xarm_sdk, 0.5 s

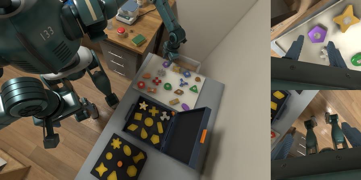R 352 9 293, 0 0 -100, 0 -100 0, 110. L 198 565 53, 0 0 -100, 98 -17 0, 53. Base. Camera 517 155 731, -32 18 -93, 47 88 1
right.set_servo_cartesian([352.3, 9.2, 292.7, -180.0, 0.0, 0.0])
right.set_gripper_position(850)
left.set_servo_cartesian([198.1, 565.0, 53.0, 179.8, 0.1, 80.1])
left.set_gripper_position(409)
base.move(0.0, 0.0, 0.0)

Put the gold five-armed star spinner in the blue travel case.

right.set_servo_cartesian([352.3, 9.3, 292.7, -180.0, 0.0, 0.0])
left.set_servo_cartesian([199.0, 565.0, 33.9, 179.8, 0.1, 79.5])
left.set_gripper_position(432)
